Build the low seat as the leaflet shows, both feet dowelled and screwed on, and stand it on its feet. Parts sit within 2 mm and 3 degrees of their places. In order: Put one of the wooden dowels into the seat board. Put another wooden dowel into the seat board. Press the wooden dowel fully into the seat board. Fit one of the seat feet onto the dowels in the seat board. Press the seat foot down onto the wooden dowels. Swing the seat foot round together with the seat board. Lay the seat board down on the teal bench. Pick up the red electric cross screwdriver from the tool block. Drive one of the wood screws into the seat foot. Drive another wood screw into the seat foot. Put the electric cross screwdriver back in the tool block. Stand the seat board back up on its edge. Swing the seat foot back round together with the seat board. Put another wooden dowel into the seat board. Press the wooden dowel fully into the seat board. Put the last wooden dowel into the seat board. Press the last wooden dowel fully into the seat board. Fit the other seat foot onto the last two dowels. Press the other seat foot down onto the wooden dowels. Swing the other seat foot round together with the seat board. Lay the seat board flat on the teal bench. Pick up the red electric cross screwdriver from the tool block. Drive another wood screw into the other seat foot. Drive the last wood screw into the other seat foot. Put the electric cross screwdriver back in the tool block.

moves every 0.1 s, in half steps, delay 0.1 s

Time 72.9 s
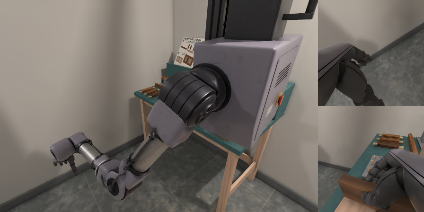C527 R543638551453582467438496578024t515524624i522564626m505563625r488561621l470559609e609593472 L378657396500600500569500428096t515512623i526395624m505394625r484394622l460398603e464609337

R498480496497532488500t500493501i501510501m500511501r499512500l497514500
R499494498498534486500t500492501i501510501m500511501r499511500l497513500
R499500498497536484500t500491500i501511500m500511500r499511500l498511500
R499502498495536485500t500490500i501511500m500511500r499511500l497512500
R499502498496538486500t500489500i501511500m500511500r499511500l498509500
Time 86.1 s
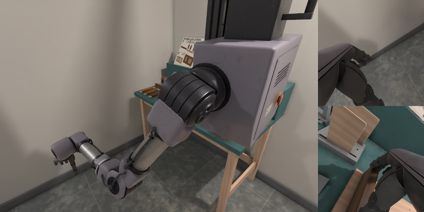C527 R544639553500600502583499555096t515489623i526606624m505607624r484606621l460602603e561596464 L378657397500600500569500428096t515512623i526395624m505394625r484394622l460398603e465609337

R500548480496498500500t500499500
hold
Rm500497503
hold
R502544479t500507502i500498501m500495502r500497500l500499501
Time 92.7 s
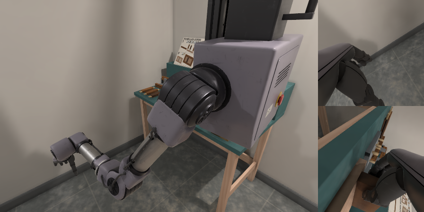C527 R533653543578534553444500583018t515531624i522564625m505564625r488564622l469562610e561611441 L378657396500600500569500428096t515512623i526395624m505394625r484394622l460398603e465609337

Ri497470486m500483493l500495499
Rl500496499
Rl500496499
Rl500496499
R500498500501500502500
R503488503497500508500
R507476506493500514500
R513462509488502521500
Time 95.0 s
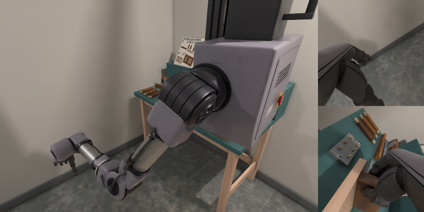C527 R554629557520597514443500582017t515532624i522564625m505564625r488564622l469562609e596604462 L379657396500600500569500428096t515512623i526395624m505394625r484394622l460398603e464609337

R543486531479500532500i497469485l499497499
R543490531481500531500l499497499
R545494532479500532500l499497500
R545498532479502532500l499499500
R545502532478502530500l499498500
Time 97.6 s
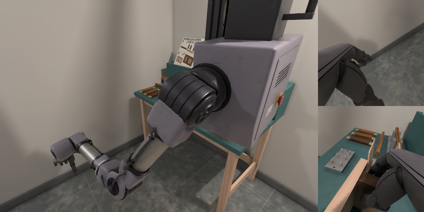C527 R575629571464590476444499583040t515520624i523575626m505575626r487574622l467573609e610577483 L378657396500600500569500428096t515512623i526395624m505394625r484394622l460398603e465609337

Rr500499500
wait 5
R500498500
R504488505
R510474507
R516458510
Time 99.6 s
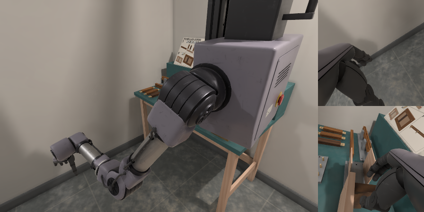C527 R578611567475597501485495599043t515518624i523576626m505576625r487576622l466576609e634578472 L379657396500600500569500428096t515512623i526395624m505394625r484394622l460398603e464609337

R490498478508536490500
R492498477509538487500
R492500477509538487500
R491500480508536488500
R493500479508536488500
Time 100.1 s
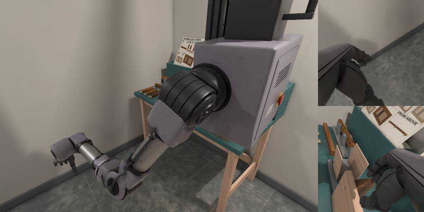C527 R576611562487598514513488598043t515518624i523576626m505576625r487576622l466576609e627590467 L379657396500600500569500428096t515512623i526395624m505394625r484394622l460398603e465609337

R493500479507536486500
R491502480507536486500
R490502478507538486500
R490502478509538485500
R491504480507536486500
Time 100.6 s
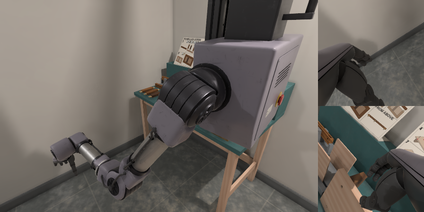C527 R575610557503597523542478588043t515518624i523576626m505576625r487576622l466576609e607602463 L378657396500600500569500428096t515512623i526395624m505394625r484394622l460398603e465609337

R489506481507538486500
R489512481507536486500
R488518479509538485500
R491524480509538485500
R492522482508534488500
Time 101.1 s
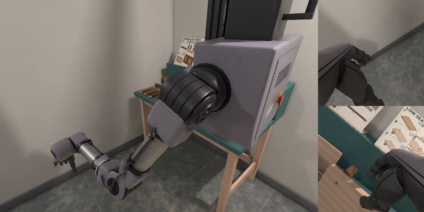C527 R573613551525593526567464565043t515518624i523576626m505576625r487576622l466576609e587607459 L378657396500600500569500428096t515512623i526395624m505394625r484394622l460398603e465609337

R493520485506530489500
R495516489505524491500
hold
R499504498
R500500500500500500500
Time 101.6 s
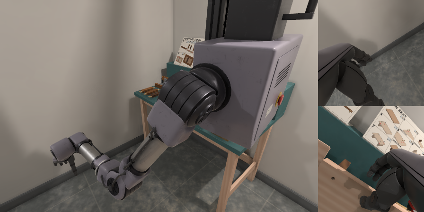C527 R572616548537590524575456549043t515518624i523576626m505576625r487576622l466576609e577606458 L378657396500600500569500428096t515512623i526395624m505394625r484394622l460398603e465609337

hold
R500502500t500501501i500497500m500498500r500498500l500498500
R505512502t500501500i500498500m500499500r500497500
R511522504t501513498i499492499m500496499
R513528505t500502500i500498500m500498500r500499500l500499500
R513528505t500507499i500495499m500497499
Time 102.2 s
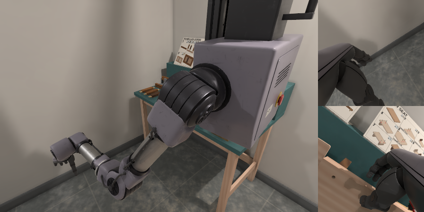C527 R573618549536590524575456549040t515519625i523574626m505575625r487574622l466574609e578607458 L378657396500600500569500428096t515512623i526395624m505394625r484394622l460398603e465609337

R511524506t499496501i500502500m500500501
R509522505i500502500
R508524503i500503500
R508520503i500501500
R507516506m500500499r500499500
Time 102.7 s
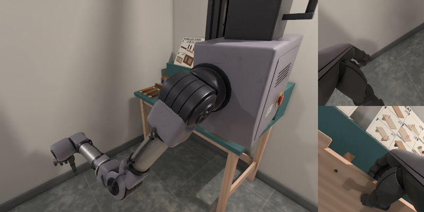C527 R576624550537590524575456549035t515522624i523572625m505573626r487573622l466574609e580608457 L378657396500600500569500428096t515512623i526395624m505394625r484394622l460398603e465609337

R506514504
R503508503
hold
R500500500
hold
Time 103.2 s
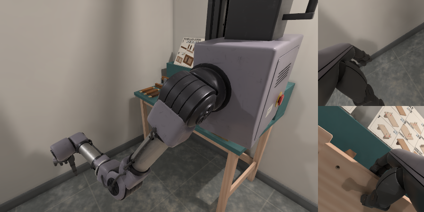C527 R577628551537590524575456549036t515521625i523573625m505573625r487572622l466574609e581608457 L378657396500600500569500428096t515512623i526395624m505394625r484394622l460398603e465609337

Rt500502500i500499500m500499500r500498500l500498500
Rt500506500i500496500m500496500r500495500l501495500
hold
Rt500505500i500496500m500496500r500495500l500499500
Rt500505500i500496500m500496500r500495500l500502500
Rt500499500i500496500m500496500r500495500
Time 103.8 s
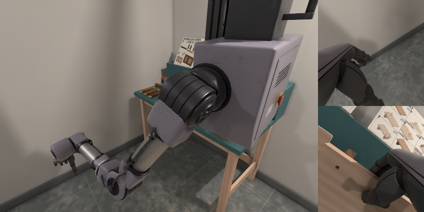C527 R577628551537590524575456549027t515527625i522568625m505568625r487567622l467571609e581608457 L378657396500600500569500428096t515512623i526395624m505394625r484394622l460398603e465609337

Ri500496500m500496500r500495500
Ri500496500m500496500r500499500
Ri500496500m500496500r500501500
Ri500495500m500496500
Ri500495500m500496500
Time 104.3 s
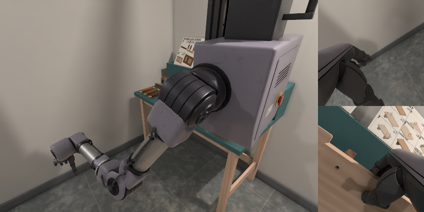C527 R577628551537590524575456549022t515525625i522563625m505563625r488564622l467572609e581608457 L378657396500600500569500428096t515512623i526395624m505394625r484394622l460398603e465609337

Ri500501500m500495500
Ri500501500m500495500
Rt501504500i500498500m500500499r500499500
Rt502524493i499487496m500495497r500496499l500499500
Rt505543480i498477490m500490494r500494498l500498500
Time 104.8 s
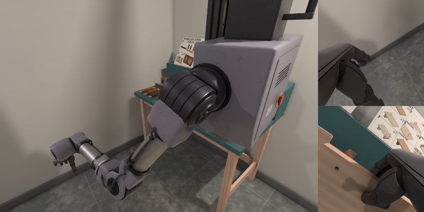C527 R577628551536590524575456549020t515525625i522560626m505559625r488564622l467572609e581608457 L378657396500600500569500428096t515512623i526395624m505394625r484394622l460398603e465609337

Rt508553468i498471485m500484492r501492497l500497500
Rl500497500
Ri498471485m500483492l500497500
Rm500483491l500497500
Rl500497500
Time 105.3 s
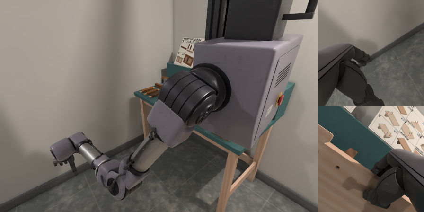C527 R577628550536591523576458549014t514530624i521559625m505559625r488562621l467569609e581608457 L378657396500600500569500428096t515512623i526395624m505394625r484394622l460398603e465609337

hold
Rl500497500
R501494502
R501484502m500483491l500497499
R500470500
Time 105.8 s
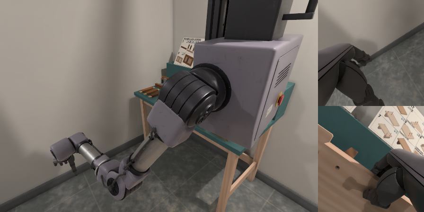C527 R577628550536590523576457549013t514530624i521558625m505559625r488561621l468567610e581608457 L378657396500600500569500428096t515512623i526395624m505394625r484394622l460398603e465609337

R495458498t509548470i498470484l500497500
R484456490498498501500
R467470471496492506500
R450480453493488510500r500495498l500497500
R441488443492484510500
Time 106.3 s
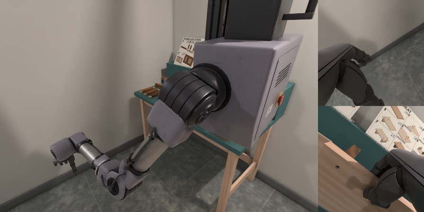C527 R573620546532592523575460553012t514532623i521558625m505558625r488560621l469563609e580608457 L378657396500600500569500428096t515512623i526395624m505394625r484394622l460398603e464609337

R440488446492484510500m500483490l500496499
R443492447492484510500
R443492447492486512500
R443492447492486512500
R444494449492486510500m500483491r500496499l499499500
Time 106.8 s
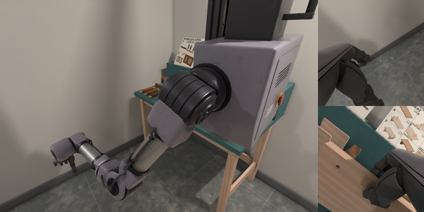C527 R557619532519596520571472565012t515531623i521558625m505558625r488559620l469561609e574613446 L379657396500600500569500428096t515512623i526395624m505394625r484394622l460398603e465609337

R452504458493488510500
R466512469494492507500
R483518486
R494518496498498501500
R498520501
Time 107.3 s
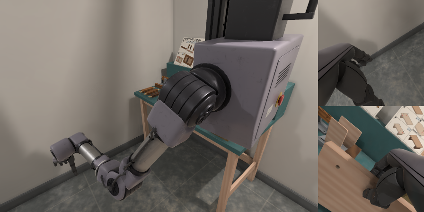C527 R548623523512598517567480571012t515531623i521558625m505558625r488559621l469561609e568615438 L378657396500600500569500428096t515512623i526395624m505394625r484394622l460398603e465609337

R503518503
R510508508496500506500
R522496514493500514500
R535488524488500521500r500496499l499499500
R544488528485500525500l499499500
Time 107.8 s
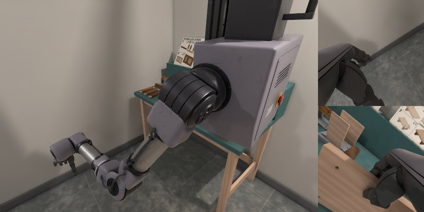C527 R550626525505599513568487572012t515531623i521558625m505558625r488558620l469561609e572616439 L378657396500600500569500428096t515512623i526395624m505394625r484394622l460398603e464609337

R547492531484500527500l499499500
R547496531485500529500r500496499l499499500
R545500530485500529500
R546506529482500528500t508548471l500498500
R546512527484500527500
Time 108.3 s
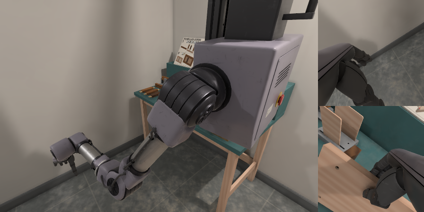C527 R561626532480598499568514572011t515531623i521558625m505557625r488558621l469560609e594611452 L379657396500600500569500428096t515512623i526395624m505394625r484394622l460398603e465609337

R544518528484500527500
R543524526482500528500
R540530525482500528500r500495499l500497499
R538536525482502528500
R536540521482502528500
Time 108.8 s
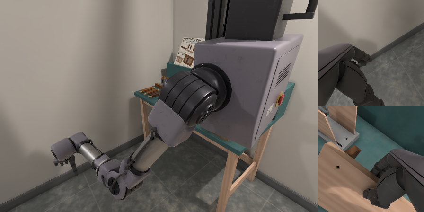C527 R571629538457589485561541568012t514531623i521558625m505557625r488558621l469560609e623596462 L379657396500600500569500428096t515512623i526395624m505394625r484394622l460398603e465609337

R535544519482502528500t509548471r500494498l500497499
R532550516484502527500
R529554515484504527500
R526556512483504525500
R525556511483502525500m500483490r501492497l500496499
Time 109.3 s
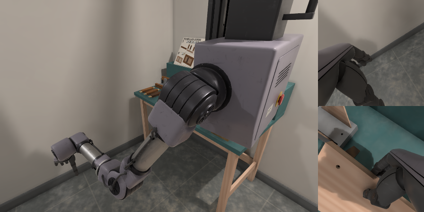C527 R580636544435572474547565559012t514531623i521558625m505558625r488559622l469563609e637583466 L379657396500600500569500428096t515512623i526395624m505394625r484394622l460398603e465609337

R522554510484502523500
R519552509485502520500
R514548507488502517500
R509542505490502511500t509547472r501490496
R504536500492502506500
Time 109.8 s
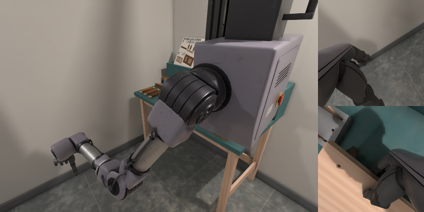C527 R585645547421550466530582549012t514531623i521558625m505558625r488560623l468564609e631584469 L379657396500600500569500428096t515512623i526395624m505394625r484394622l460398603e465609337

R499528498
R496522495
R496516495501500493500
hold
hold
